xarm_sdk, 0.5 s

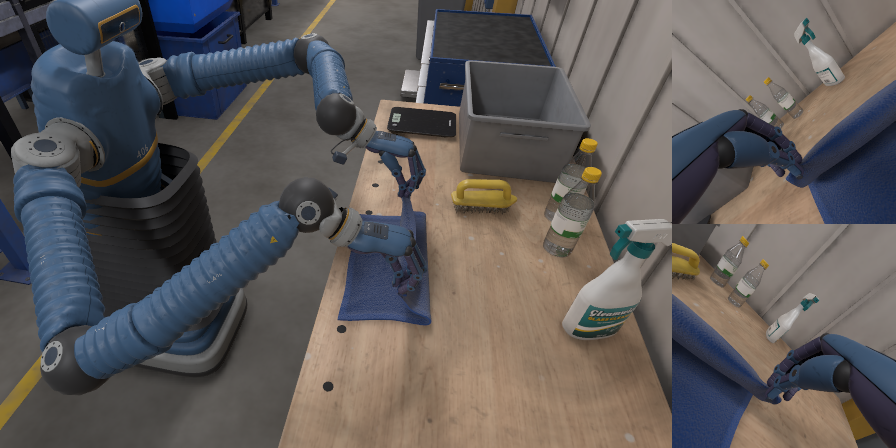R 915 -418 991, 34 3 -94, 94 7 34, 0, tips 14 30 144, 22 44 142, 5 44 143, -10 42 138. L 901 -143 988, 36 -4 -93, -93 -7 -35, 1, tips 14 -28 144, 23 -43 143, 6 -44 142, -10 -42 138. Camera 903 -956 1580, -15 74 -66, 98 20 0
right.set_servo_cartesian([915.1, -418.3, 991.2, 160.0, -0.1, 94.3])
right.set_gripper_position(0)
right.move_thumb(14.1, 29.9, 144.0)
right.move_index(22.4, 44.2, 142.2)
right.move_middle(5.4, 44.5, 142.7)
right.move_ring(-10.4, 41.6, 137.6)
left.set_servo_cartesian([900.5, -143.0, 988.3, -159.3, -3.8, -87.0])
left.set_gripper_position(5)
left.move_thumb(14.4, -27.9, 144.1)
left.move_index(23.5, -42.7, 142.8)
left.move_middle(6.2, -44.5, 141.9)
left.move_ring(-10.3, -41.7, 137.6)

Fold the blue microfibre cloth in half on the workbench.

right.set_servo_cartesian([850.6, -425.9, 949.0, 151.9, 0.0, 94.2])
right.move_thumb(15.2, 43.5, 143.1)
right.move_index(20.9, 37.6, 138.7)
right.move_middle(5.3, 38.9, 140.3)
left.set_servo_cartesian([837.3, -150.0, 947.7, -151.8, -3.7, -87.5])
left.set_gripper_position(0)
left.move_thumb(15.3, -41.5, 143.5)
left.move_index(21.0, -34.9, 139.0)
left.move_middle(5.9, -40.0, 139.6)
left.move_ring(-10.3, -42.2, 137.6)
